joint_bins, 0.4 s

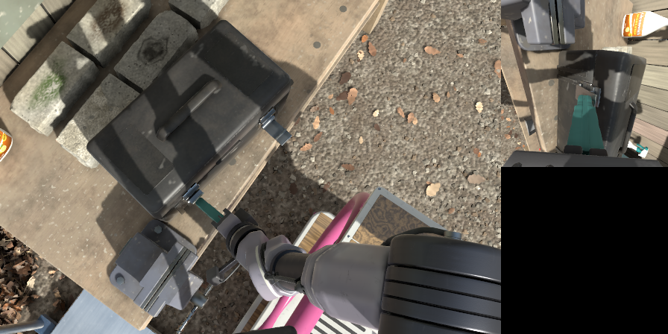R joints -118 31 -5 134 51 -42 90, 88 456 143, 12 76 -64, 10 64 76, 0. Camera 9 289 1135, 19 13 -97, 57 -82 0

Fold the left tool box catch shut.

130 128 127 123 127 133 124 0
